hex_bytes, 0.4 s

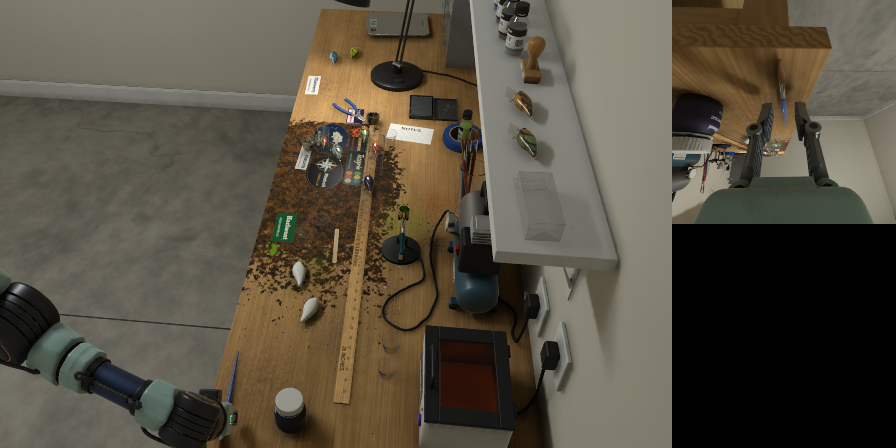R -212 1054 613, 2 85 53, -100 0 4, 28. Base. Camera 1088, 0 69 73, 100 1 0

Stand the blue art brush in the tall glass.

84E7FF7DE800800800B52800800800
